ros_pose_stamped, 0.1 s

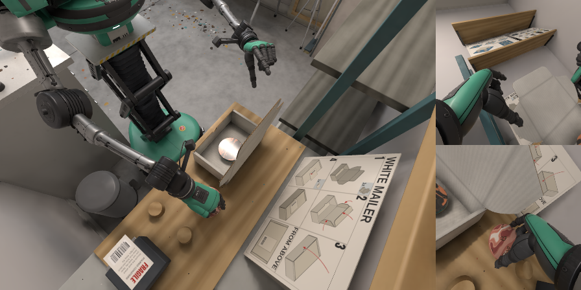R 672 -207 75, 1 -1 -100, 94 34 0, 63, tips 15 -7 125, 15 98 126, 6 45 63, -10 43 56, -22 41 51. L 566 141 262, 75 -50 -44, -37 24 -90, 72, tips 15 12 123, 15 -105 124, 6 -44 74, -10 -40 66, -21 -39 60. Base. Camera 751 -286 715, -26 34 -90, 75 66 4
right_pose: {position: {x: 0.6717, y: -0.2073, z: 0.0752}, orientation: {x: 0.576, y: 0.817, z: -0.001, w: 0.005}}
right_gripper: {position: 0.0632}
right_thumb: {thumb_x: 0.0147, thumb_y: -0.0066, thumb_z: 0.1246}
right_index: {index_x: 0.0147, index_y: 0.0982, index_z: 0.1258}
right_middle: {middle_x: 0.0064, middle_y: 0.0450, middle_z: 0.0629}
right_ring: {ring_x: -0.0099, ring_y: 0.0429, ring_z: 0.0558}
right_little: {little_x: -0.0218, little_y: 0.0411, little_z: 0.0508}
left_pose: {position: {x: 0.5662, y: 0.1414, z: 0.2621}, orientation: {x: -0.403, y: 0.745, z: -0.468, w: 0.251}}
left_gripper: {position: 0.0719}
left_thumb: {thumb_x: 0.0151, thumb_y: 0.0123, thumb_z: 0.1230}
left_index: {index_x: 0.0151, index_y: -0.1054, index_z: 0.1237}
left_middle: {middle_x: 0.0061, middle_y: -0.0439, middle_z: 0.0741}
left_ring: {ring_x: -0.0098, ring_y: -0.0402, ring_z: 0.0663}
left_little: {little_x: -0.0213, little_y: -0.0390, little_z: 0.0597}
base: {forward: 0.0000, left: 0.0000, turn_left: 0.000}

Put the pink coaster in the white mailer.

right_pose: {position: {x: 0.6334, y: -0.2063, z: 0.1090}, orientation: {x: 0.573, y: 0.820, z: -0.001, w: 0.005}}
right_gripper: {position: 0.0480}
right_thumb: {thumb_x: 0.0149, thumb_y: 0.0089, thumb_z: 0.1272}
right_index: {index_x: 0.0151, index_y: 0.0825, index_z: 0.1282}
right_middle: {middle_x: 0.0065, middle_y: 0.0446, middle_z: 0.0627}
right_ring: {ring_x: -0.0103, ring_y: 0.0423, ring_z: 0.0560}
right_little: {little_x: -0.0212, little_y: 0.0407, little_z: 0.0511}
left_pose: {position: {x: 0.5654, y: 0.1414, z: 0.2626}, orientation: {x: -0.403, y: 0.745, z: -0.468, w: 0.251}}
left_gripper: {position: 0.0717}
left_thumb: {thumb_x: 0.0150, thumb_y: 0.0120, thumb_z: 0.1231}
left_index: {index_x: 0.0155, index_y: -0.1057, index_z: 0.1242}
left_middle: {middle_x: 0.0061, middle_y: -0.0439, middle_z: 0.0740}
left_ring: {ring_x: -0.0099, ring_y: -0.0400, ring_z: 0.0668}
left_little: {little_x: -0.0213, little_y: -0.0394, little_z: 0.0596}
base: {forward: 0.0001, left: -0.0001, turn_left: 0.000}
